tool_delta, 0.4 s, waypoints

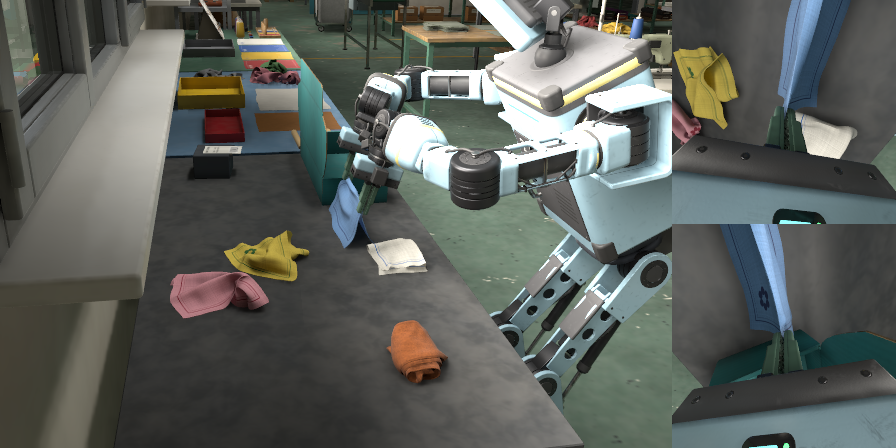R 43 610 1745, -32 95 -5, -94 -32 -15, 3. L 75 610 1515, -30 95 -5, 94 31 13, 3. Base. Camera 710, 1 40 92, 100 -2 0

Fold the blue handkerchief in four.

R500527485483500498502 L498477483517499498503 B500500500
